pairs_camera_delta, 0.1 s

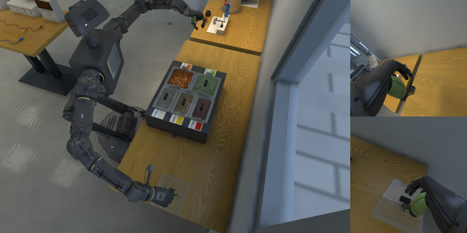R -32 359 973, 11 22 97, 93 31 -18, 31, tips 15 24 125, 24 70 125, 6 70 126, -10 40 66, -22 39 59. L 163 -598 1339, 28 55 78, -91 41 4, 24, tips 15 -27 124, 24 -67 125, 6 -67 125, -10 -41 66, -21 -39 60. Base. Camera 1065, -1 -54 -84

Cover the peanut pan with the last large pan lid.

R: position x=+1 y=-1 z=+0 grip=-1 thumb thumb_x=+0 thumb_y=+0 thumb_z=+0 index index_x=+0 index_y=+0 index_z=+1 middle middle_x=+0 middle_y=+0 middle_z=+0 ring ring_x=+0 ring_y=+0 ring_z=+0 little little_x=+1 little_y=+0 little_z=+0 | L: position x=+0 y=+0 z=+0 rotation rx=-0.1 ry=+0.0 rz=+0.0 grip=-1 thumb thumb_x=+0 thumb_y=+0 thumb_z=+0 index index_x=+0 index_y=+1 index_z=+0 middle middle_x=+0 middle_y=+1 middle_z=+0 ring ring_x=+0 ring_y=+0 ring_z=+0 little little_x=+0 little_y=+0 little_z=+0 | base forward=+0 left=+0 turn_left=+0.0
